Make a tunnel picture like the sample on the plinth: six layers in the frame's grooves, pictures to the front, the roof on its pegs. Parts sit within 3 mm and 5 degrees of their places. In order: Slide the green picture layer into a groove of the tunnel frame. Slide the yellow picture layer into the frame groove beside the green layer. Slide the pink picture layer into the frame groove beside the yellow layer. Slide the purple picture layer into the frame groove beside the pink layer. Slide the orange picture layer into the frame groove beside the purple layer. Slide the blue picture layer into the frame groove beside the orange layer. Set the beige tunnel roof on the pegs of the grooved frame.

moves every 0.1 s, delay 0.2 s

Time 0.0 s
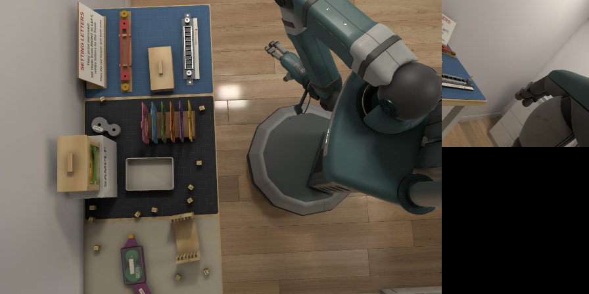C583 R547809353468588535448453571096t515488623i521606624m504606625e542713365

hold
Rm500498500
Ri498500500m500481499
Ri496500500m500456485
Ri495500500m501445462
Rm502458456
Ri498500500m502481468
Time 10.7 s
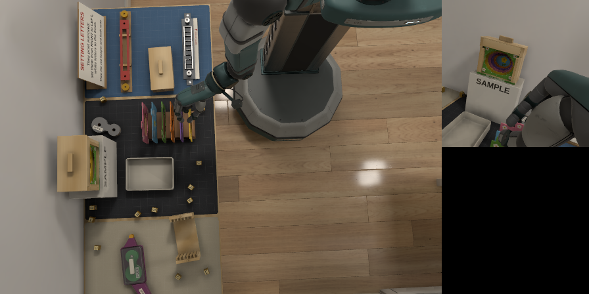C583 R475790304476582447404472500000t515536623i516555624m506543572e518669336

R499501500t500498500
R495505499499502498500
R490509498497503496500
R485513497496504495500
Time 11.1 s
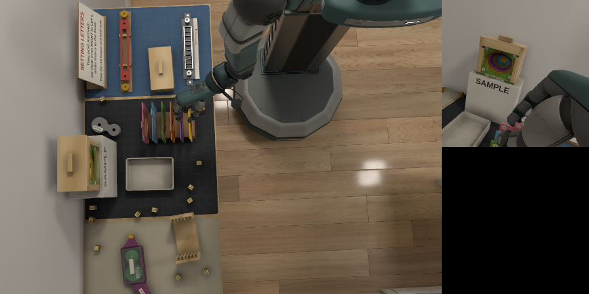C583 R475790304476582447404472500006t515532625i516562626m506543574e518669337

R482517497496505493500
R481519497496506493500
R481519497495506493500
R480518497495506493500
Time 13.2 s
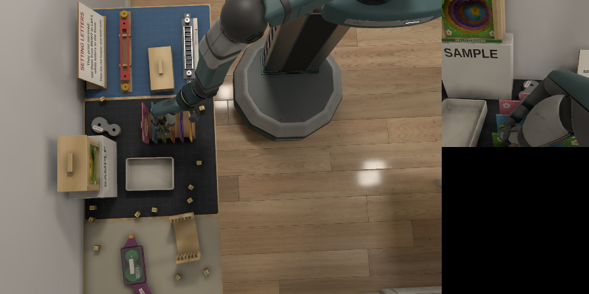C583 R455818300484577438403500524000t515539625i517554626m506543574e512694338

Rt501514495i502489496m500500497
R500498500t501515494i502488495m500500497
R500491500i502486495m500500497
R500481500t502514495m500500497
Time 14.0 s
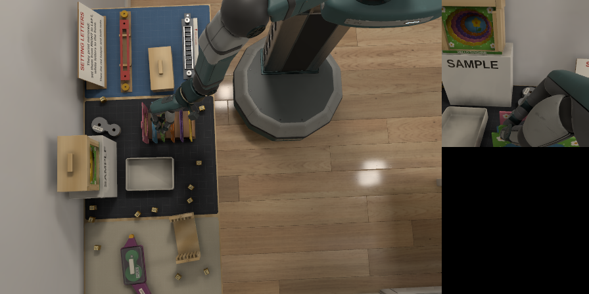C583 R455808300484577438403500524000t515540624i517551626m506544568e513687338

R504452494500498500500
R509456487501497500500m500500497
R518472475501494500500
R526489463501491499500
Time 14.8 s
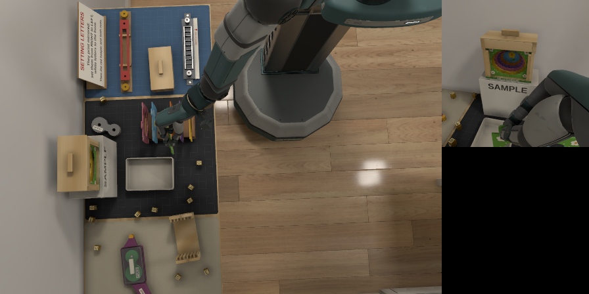C583 R467783284493578438401500511000t515540624i517551626m506544563e523661334

R524504468501492499500
R516503478501495499500
R508501488500497500500
hold
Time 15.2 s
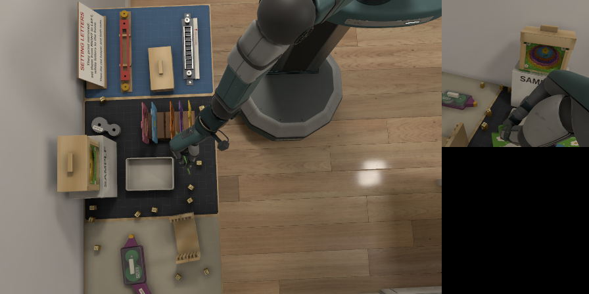C583 R477785269502579439400500498000t515540624i517551626m506545563e528663325

hold
R501500500
hold
hold
Rt503514495i501487495 B503500500
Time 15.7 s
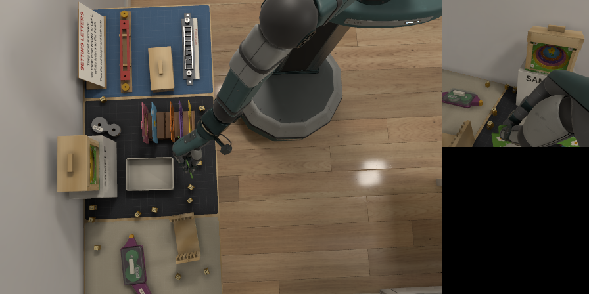C583 R479785268502579439400500496000t515540624i517551626m506545563e529663323

B510500500
B521500500
B533500500
B544500501
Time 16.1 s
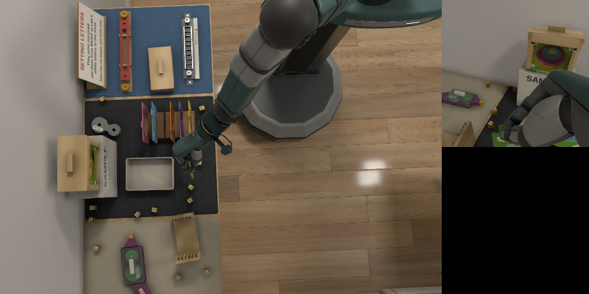C583 R479785267502579439400500496000t515540624i517551626m506545563e529663322

B552500501
B559500501
B564500500
B567500500
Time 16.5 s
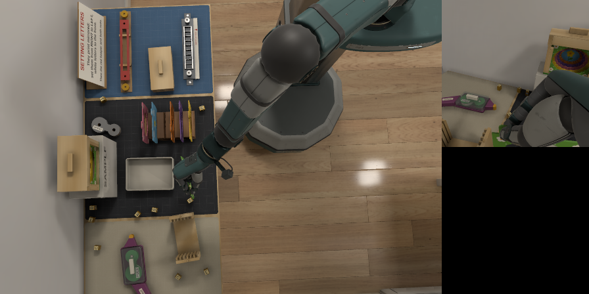C583 R479785249502579439400500496000t515540624i517551626m506545563e530663305

B568500500
B568500500
B565500500
B560500500
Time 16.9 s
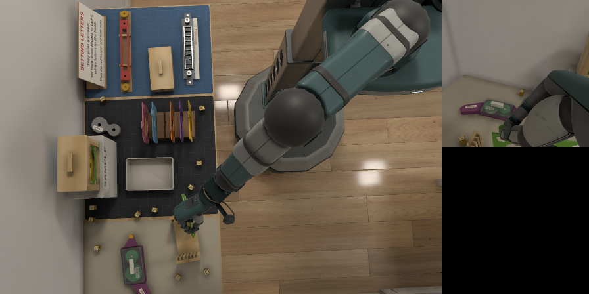C583 R480785221502579439400500496000t515540624i517551626m506545563e531663277

B553500500
B545500500
B535500500
B524500500
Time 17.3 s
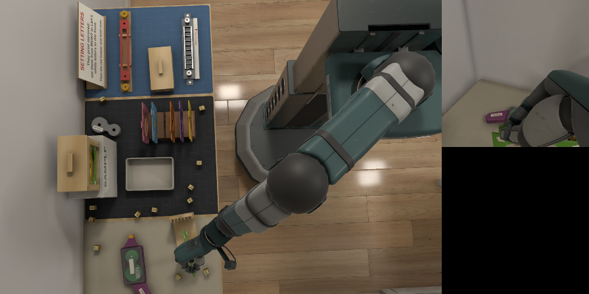C583 R481786195502579439400500496000t515540624i517551626m506545563e532663252

B512500500
hold
hold
hold
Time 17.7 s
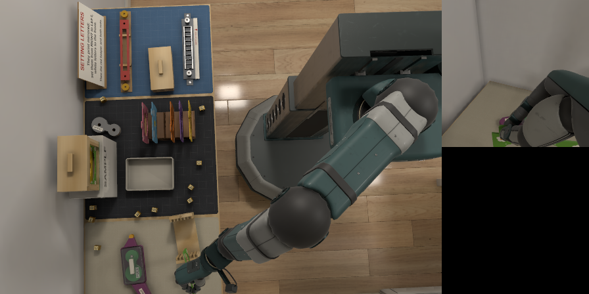C583 R482786184502579439400500496000t515540624i517551626m506545563e532663240

hold
R500500500
R501500509500501501500
R501501519500502501500
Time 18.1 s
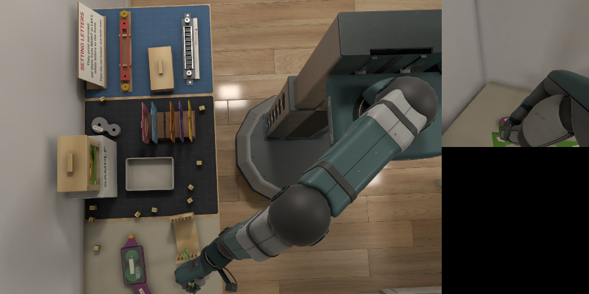C583 R482785185502579439400500496000t515540624i517551626m506545563e532663241

R502502526500503502500
R502502529500503502500
R502502531499504502500
R502503531499504502500
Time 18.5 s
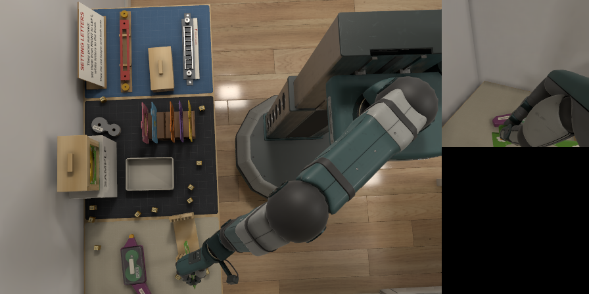C583 R482786191500579439400499499000t515540624i517551626m506545563e531662243

R502507526500503502500
R501512520500502502500
R501516511
R500516504500501500500
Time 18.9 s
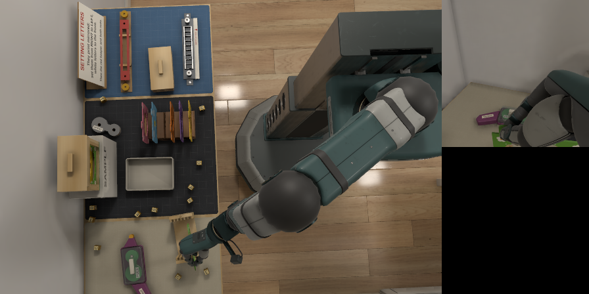C583 R483787204494579439400496504000t515540624i517551626m506545563e528662247

R500510501
hold
hold
R500500500
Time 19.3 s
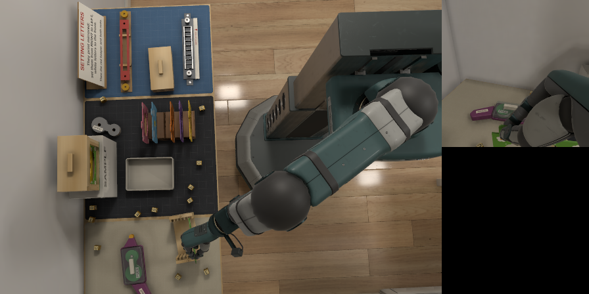C583 R483793206493579439400495505000t515540624i517551626m506545563e525668246

R500501500
R500502500
R499503500
R499504500
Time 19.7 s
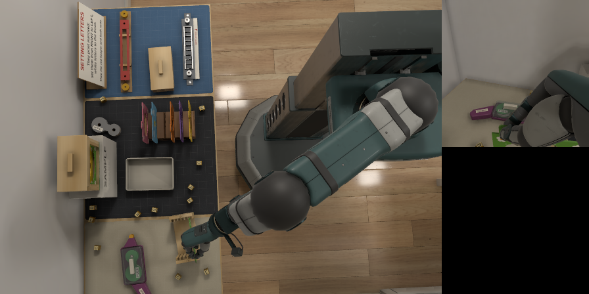C583 R483793206493579439400495505000t515540624i517551626m506545563e525668246

R500504500
R500504500
R500504500
R500504500
